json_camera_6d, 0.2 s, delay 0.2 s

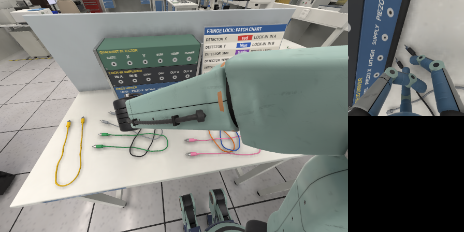R -75 -43 529, 10 -15 98, -9 98 16, 26, tips 0 29 102, 15 9 147, -15 9 147. Base. Head -9 49. Camera 1276, 0 -66 -75
{"arm": {"position": [-0.075, -0.043, 0.529], "rotation": [0.991, 0.104, -0.087, -0.090, 0.984, 0.156], "gripper": 0.026, "thumb": [0.000, 0.029, 0.102], "index": [0.015, 0.009, 0.147], "middle": [-0.015, 0.009, 0.147]}, "base": [0.000, 0.000, 0.000], "head": [-0.150, 0.851]}

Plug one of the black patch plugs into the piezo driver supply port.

{"arm": {"position": [-0.064, -0.044, 0.571], "rotation": [0.988, 0.112, -0.105, -0.094, 0.983, 0.157], "gripper": 0.026, "thumb": [0.000, 0.029, 0.102], "index": [0.015, 0.009, 0.146], "middle": [-0.015, 0.009, 0.146]}, "base": [0.000, 0.000, 0.000], "head": [-0.153, 0.851]}
